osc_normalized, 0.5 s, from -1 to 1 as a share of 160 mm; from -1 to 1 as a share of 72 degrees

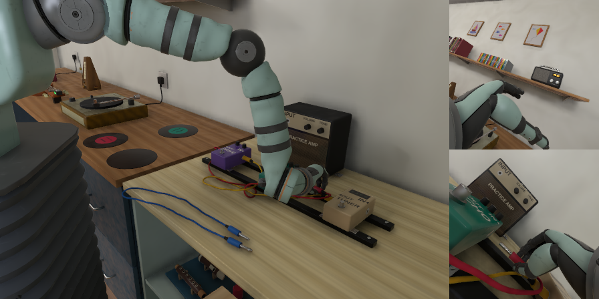R 129 -751 802, 38 -43 -82, 53 -62 58, 8, tips 12 26 105, 18 48 105, 4 47 105. L 483 69 1176, 12 -98 -14, -91 -5 -41, 81, tips 13 10 103, 18 -89 104, 3 -89 105. Camera -629 -482 1234, 92 -2 -39, -2 -100 0

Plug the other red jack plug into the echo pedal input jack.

[0.086, 0.068, -0.003, 0.025, -0.028, 0.074, 1.00, 0.000, 0.000, 0.000, 0.000, 0.000, 0.000, 0.000, 0.000, 0.000, 0.001, -0.002, 0.000, 0.000, 0.000, 0.000, -1.00, 0.000, 0.000, 0.000, 0.000, 0.000, 0.000, 0.000, 0.000, 0.000]
